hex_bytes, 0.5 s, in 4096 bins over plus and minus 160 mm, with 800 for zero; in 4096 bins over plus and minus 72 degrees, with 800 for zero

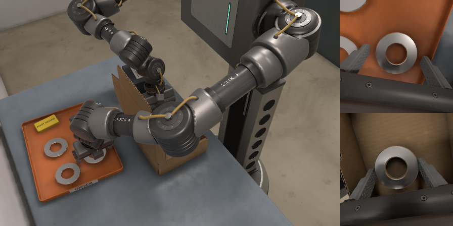R -38 909 747, 17 93 -31, -88 0 -48, 79. L -265 919 625, -18 93 31, 86 0 51, 98. Base. Camera 1805, -1 76 65, 100 2 0

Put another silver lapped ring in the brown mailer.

7BA8078B18008008002FC8057FC8438008008005F6800800800
